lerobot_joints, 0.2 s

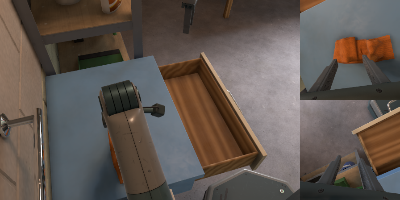R joints 47 60 -58 98 -111 86 -148, 555 -441 951, 0 0 -100, -1 100 0, 50. L joints 40 28 -48 103 51 -89 82, 612 107 952, 18 -27 -95, -47 82 -32, 70. Torso joints 883. Base. Camera 405 458 1604, 20 -58 -79, -94 -33 0
{"right_j1.pos": 46.5, "right_j2.pos": 60.1, "right_j3.pos": -58.1, "right_j4.pos": 98.5, "right_j5.pos": -111.2, "right_j6.pos": 85.9, "right_j7.pos": -147.6, "right_grip.pos": 39, "left_j1.pos": 40.3, "left_j2.pos": 28.0, "left_j3.pos": -48.2, "left_j4.pos": 102.6, "left_j5.pos": 50.8, "left_j6.pos": -88.8, "left_j7.pos": 81.9, "left_grip.pos": 55, "t1.pos": 883.4, "forward.pos": 0.0, "left.pos": 0.0, "turn_left.pos": 0.0}

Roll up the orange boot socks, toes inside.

{"right_j1.pos": 46.4, "right_j2.pos": 60.3, "right_j3.pos": -58.0, "right_j4.pos": 98.6, "right_j5.pos": -111.1, "right_j6.pos": 85.8, "right_j7.pos": -147.6, "right_grip.pos": 39, "left_j1.pos": 54.3, "left_j2.pos": 14.6, "left_j3.pos": -61.0, "left_j4.pos": 83.1, "left_j5.pos": 50.0, "left_j6.pos": -104.4, "left_j7.pos": 72.6, "left_grip.pos": 57, "t1.pos": 883.4, "forward.pos": 0.0, "left.pos": 0.0, "turn_left.pos": 0.0}
